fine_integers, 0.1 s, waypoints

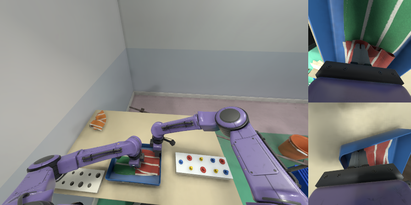R 379 -2 831, -29 1 -96, -96 4 29, 4. L 313 110 827, -14 -6 -99, 99 -3 -14, 3. Base. Head 3 44. Camera 132 4 1535, 72 4 -70, 5 -100 0
37937,-181,83148,20234,-21030,-3102,384,31278,11014,82693,-22056,-21523,2212,307,0,0,0,534,7687

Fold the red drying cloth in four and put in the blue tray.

37866,-198,83154,20185,-21003,-3144,520,30868,10929,82705,-21962,-21448,2406,652,0,0,-14,645,7705
